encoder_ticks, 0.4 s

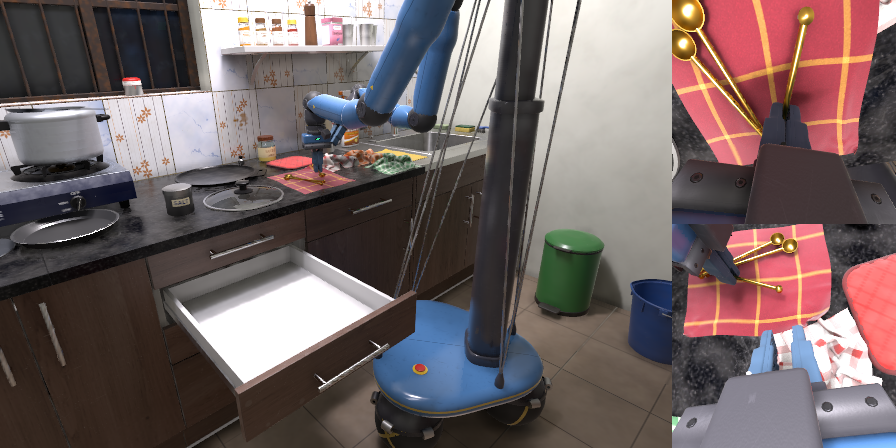R joints 35 4 106 45 -105 -77, 470 -306 912, 38 56 -73, 83 -56 0, 19. L joints -42 31 65 0 -96 -19, 482 -143 845, 0 0 -100, -87 -49 0, 5. Torso joints 698. Base. Camera 61 1174 1182, 25 -90 -37, -97 -25 -4
2449,2094,3252,2557,852,1172,19,1573,2402,2789,2049,952,1832,5,698,0,0,2048

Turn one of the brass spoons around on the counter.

2449,2094,3252,2557,852,1172,19,1566,2408,2764,2049,972,2006,5,698,0,0,2048
